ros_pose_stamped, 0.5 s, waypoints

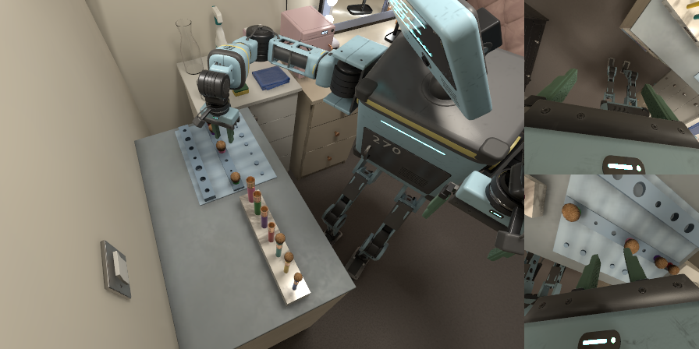R 392 -476 143, 0 1 -100, 33 -94 -1, 41. L 362 180 342, 0 0 -100, 0 -100 0, 110. Base. Camera 758 58 818, -41 -40 -82, -69 73 -1
right_pose: {position: {x: 0.3924, y: -0.4757, z: 0.1434}, orientation: {x: -0.986, y: -0.169, z: 0.001, w: 0.003}}
right_gripper: {position: 0.0405}
left_pose: {position: {x: 0.3619, y: 0.1801, z: 0.3422}, orientation: {x: 1.000, y: 0.000, z: -0.001, w: 0.001}}
left_gripper: {position: 0.1100}
base: {forward: 0.0000, left: 0.0000, turn_left: 0.000}

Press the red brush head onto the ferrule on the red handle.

right_pose: {position: {x: 0.3229, y: -0.6516, z: 0.0922}, orientation: {x: -0.986, y: -0.168, z: 0.002, w: 0.002}}
left_pose: {position: {x: 0.3621, y: 0.1798, z: 0.3421}, orientation: {x: 1.000, y: 0.000, z: -0.001, w: 0.000}}
base: {forward: 0.0002, left: -0.0001, turn_left: 0.000}
